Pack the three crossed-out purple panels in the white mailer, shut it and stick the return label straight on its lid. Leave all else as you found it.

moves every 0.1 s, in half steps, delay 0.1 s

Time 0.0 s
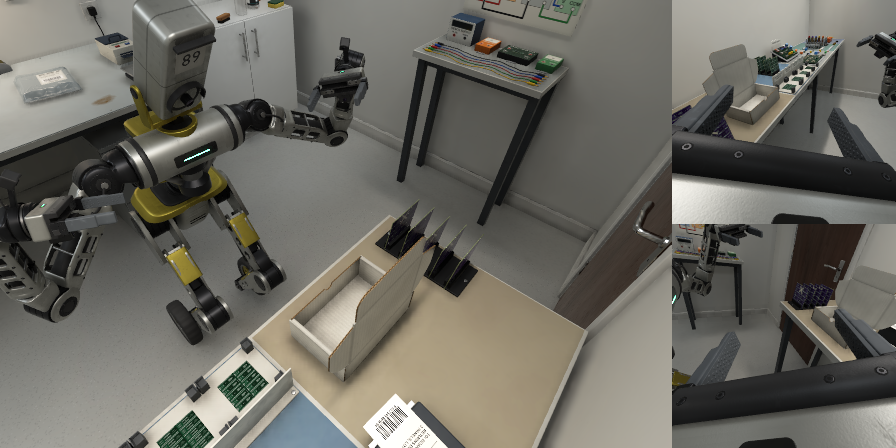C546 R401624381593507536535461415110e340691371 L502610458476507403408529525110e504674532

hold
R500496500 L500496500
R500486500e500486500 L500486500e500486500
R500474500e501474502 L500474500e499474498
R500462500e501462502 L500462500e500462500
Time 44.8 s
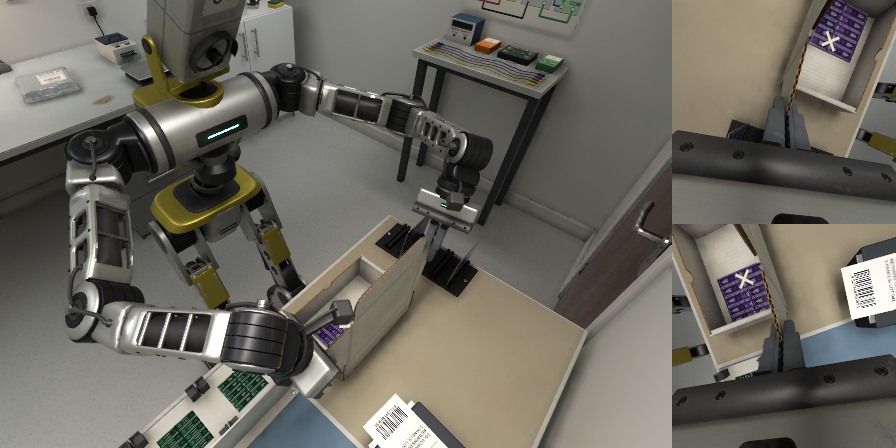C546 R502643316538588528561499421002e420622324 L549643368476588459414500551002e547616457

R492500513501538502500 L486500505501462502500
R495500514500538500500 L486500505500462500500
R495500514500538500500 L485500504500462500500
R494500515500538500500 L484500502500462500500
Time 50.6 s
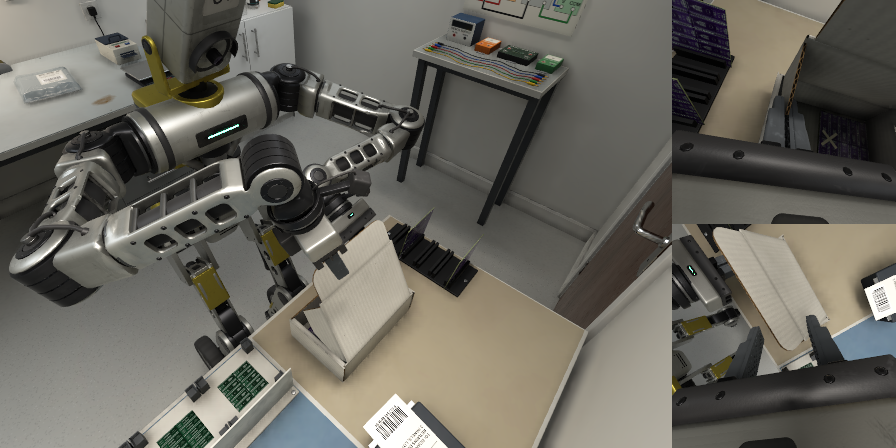C546 R504614343530593519550501414050e422592323 L529651370565553445437497422002e545619450

R533510500501466514500
R528514501501468514500
R512526509500478510500 L500500500499500498500
R494538515500488503500
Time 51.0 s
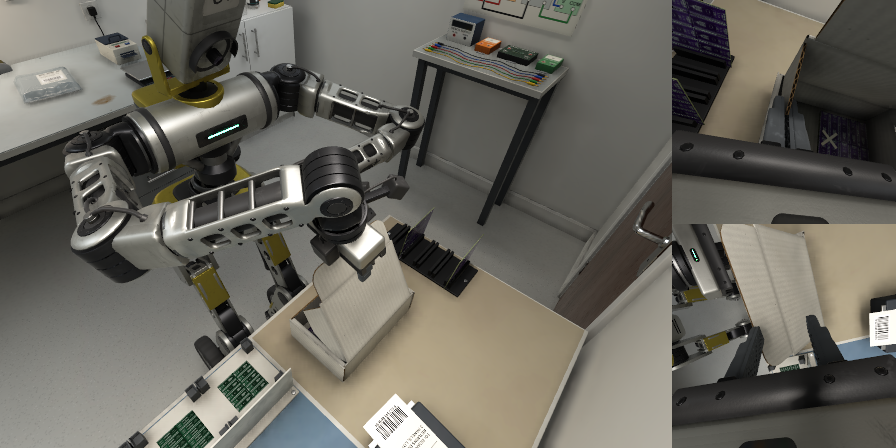C546 R511617343513596525570509429050e437590331 L529651370565553445437497422002e545619450

R479540519500496500500
R473536523 L502500499
R476540521
R481546517500500500503
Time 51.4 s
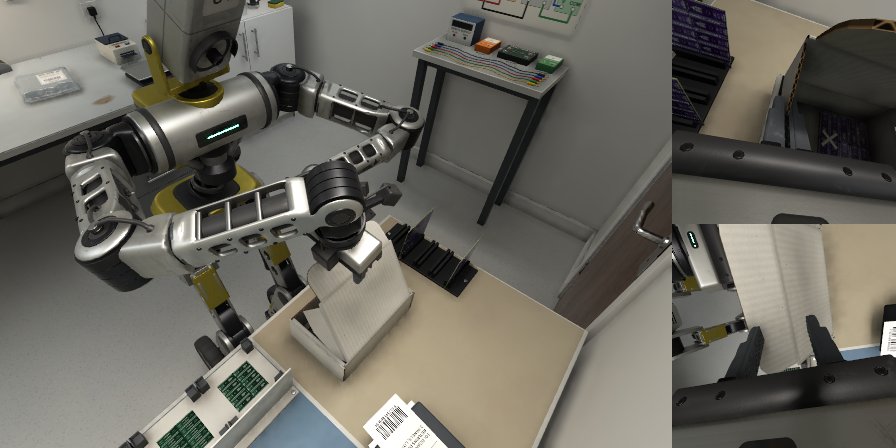C546 R508624347511596526574510433050e434595329 L529651370566551444437497423002e545620450

R489548508492500493500
R495548504486500485500
R502542496485500484500
R507538492488500487500
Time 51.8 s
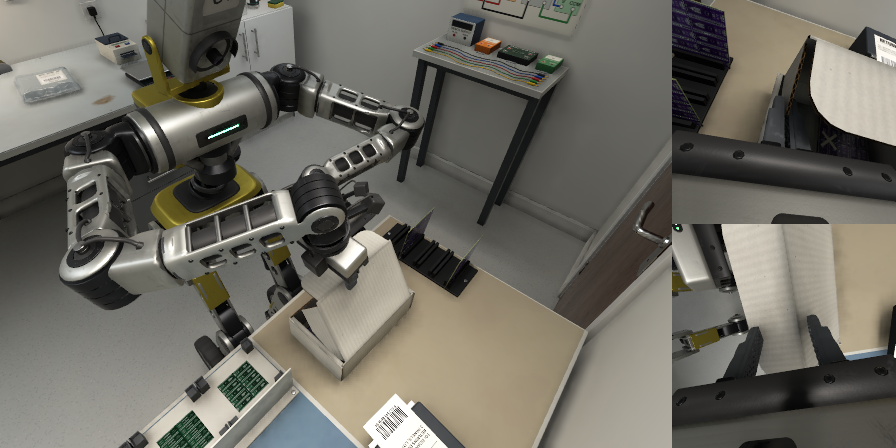C546 R506633349516596521574502433052e429600325 L529651370565551444436497423002e545620450

R507524492
hold
hold
hold
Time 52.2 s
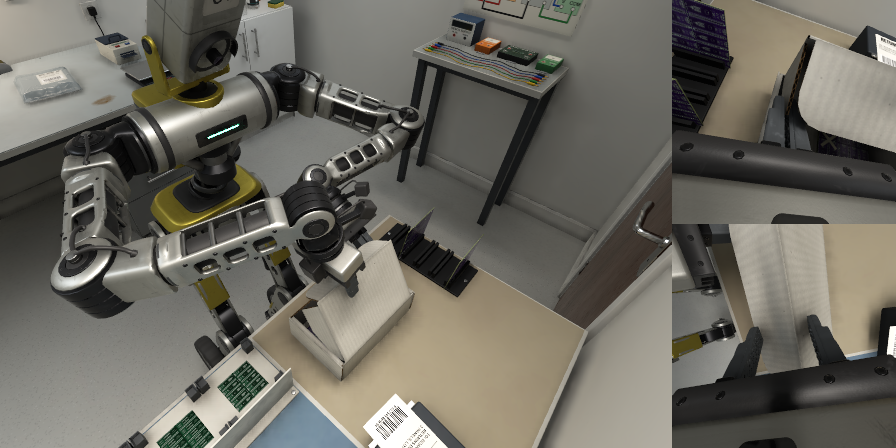C546 R507637348522596516574494433053e427602324 L529651370565551444437497423002e545620450

L500500500502498499522
hold
hold
hold
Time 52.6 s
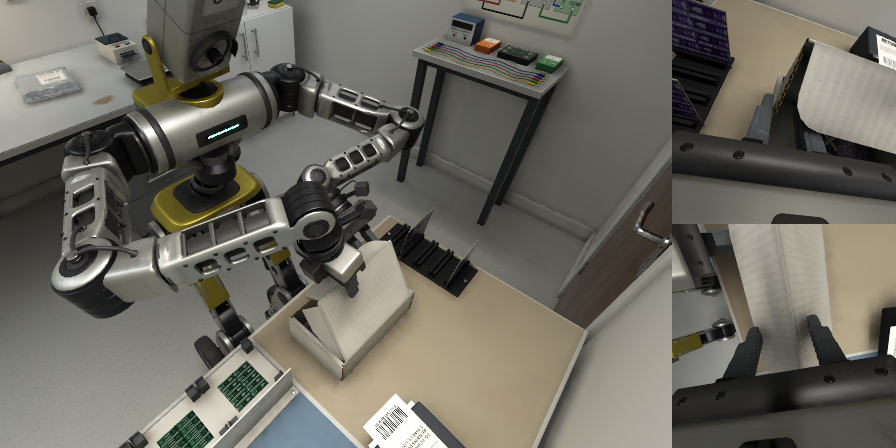C546 R507637348522596516574494433053e427602324 L529651370566551445437497422024e545620450

L493504510504500505500e502492503
L479508529511502512500e506480508
L477510535515510513505e511470522
L485510524517522509500
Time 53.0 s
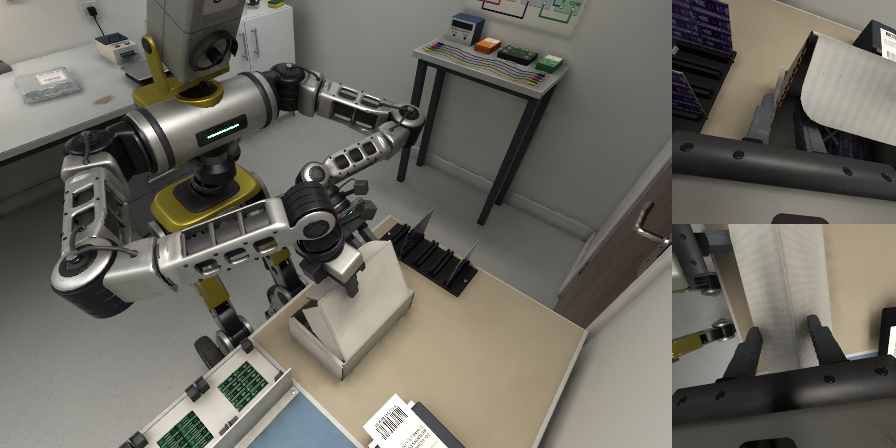C546 R507637348522596516574494433053e427602324 L527652373563556446437497423024e546618451

L494508509518530507504
L500504500515534503500
L505502496511536502504
L506504495511536502500
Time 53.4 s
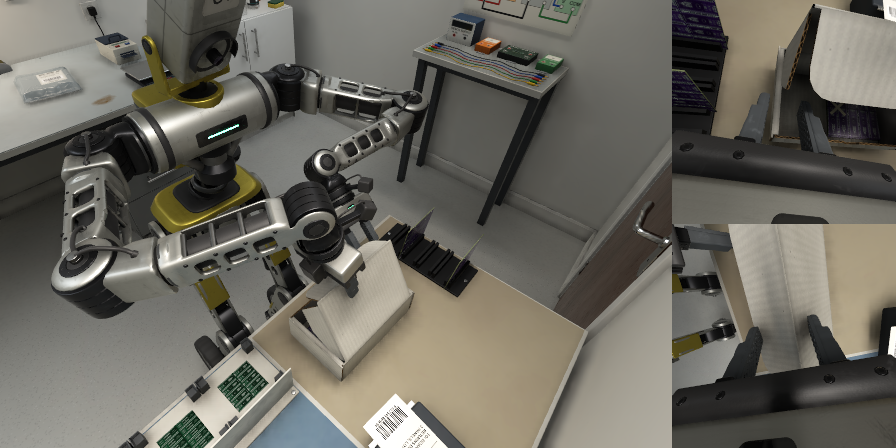C546 R507637348522596516574494433053e427602324 L525653376549566443423503437033e548613459

L506504495513536500504
L504502495513536500500
L505502496511536502504
L505502496510536500500e500480530
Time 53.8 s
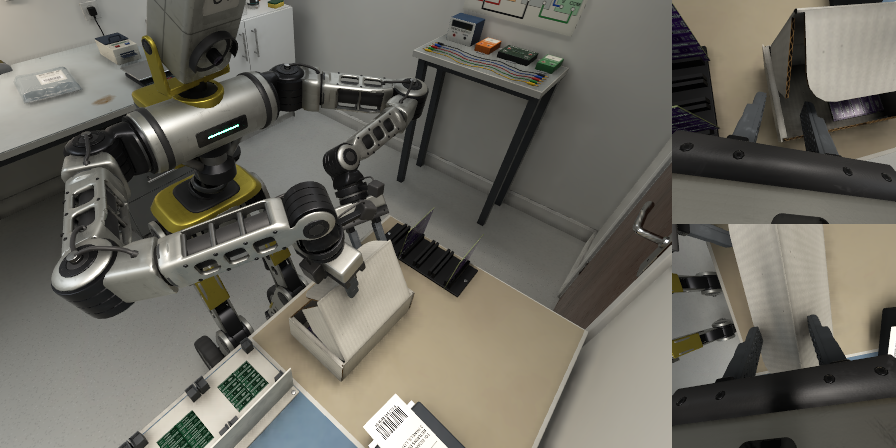C546 R507637348522596516574494433053e427602324 L526654375532571438408507460041e549610469

L505502496512538499504
L505502496513538500500
L504504499513536500500
L504504499513536500500
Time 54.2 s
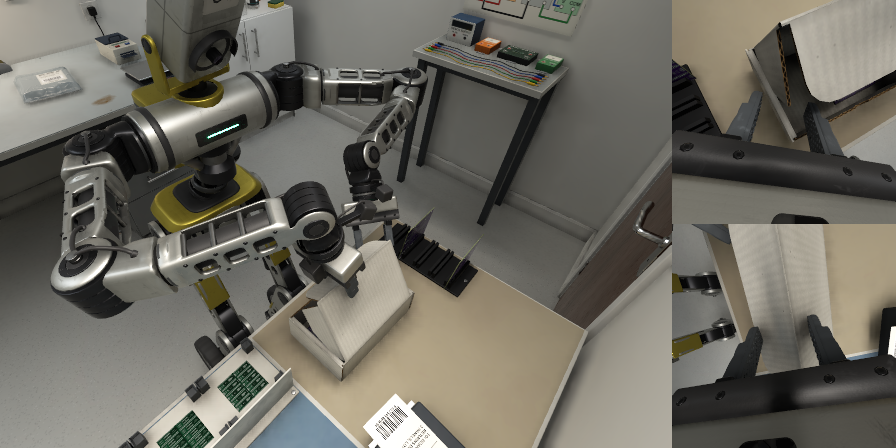C546 R507637348522596516574494433053e427602324 L527654375515577438401509488049e549606474

L504504499513536500503
L506502501510536500500
L506502501510536500500
L506502501513536500500
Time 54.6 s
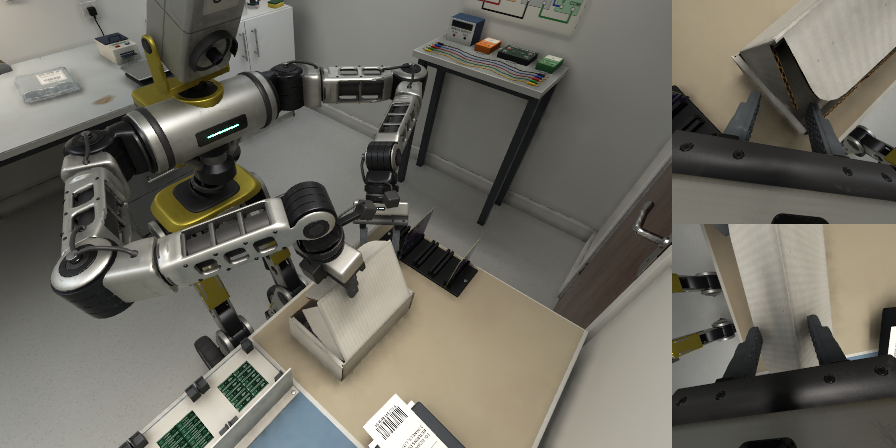C546 R507637348522596516574494433053e427602324 L528655375498582443401508515052e549604475

L504502499513538500504
L503502500513538500500
L504504502513536500500
L507504502512536499500
